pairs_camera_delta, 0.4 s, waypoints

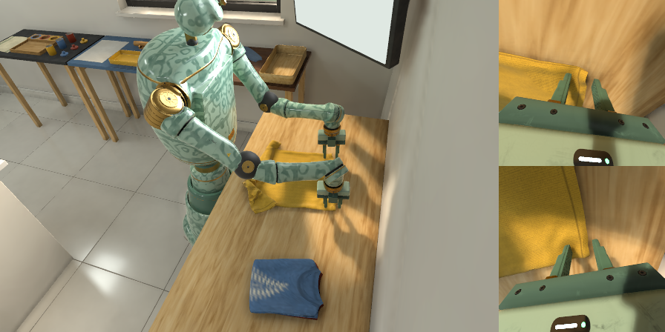R 316 146 1226, 17 63 75, 97 2 -24, 39. L 357 -47 1414, 12 78 62, 97 2 -22, 39. Base. Camera 1015, -9 -70 -71

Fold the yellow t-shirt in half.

R: position x=+2 y=+2 z=+2 rotation rx=-0.1 ry=+0.1 rz=+0.0 grip=-7 | L: position x=+1 y=+4 z=+4 rotation rx=+0.1 ry=-0.1 rz=+0.1 grip=-7 | base forward=+0 left=+0 turn_left=+0.0
